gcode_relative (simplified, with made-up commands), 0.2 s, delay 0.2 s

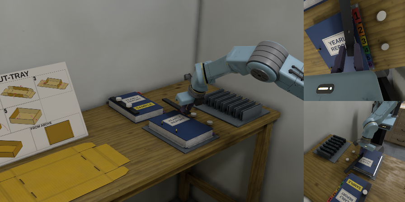R 753 98 889, 43 -6 -90, -14 -99 0, 21. Base. Camera -179 1120 1531, 68 -60 -41, -65 -76 3

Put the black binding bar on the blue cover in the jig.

G91 G1 X-26.4 Y35.2 Z-0.7 A0.0 B-0.1 C2.6 S0.0
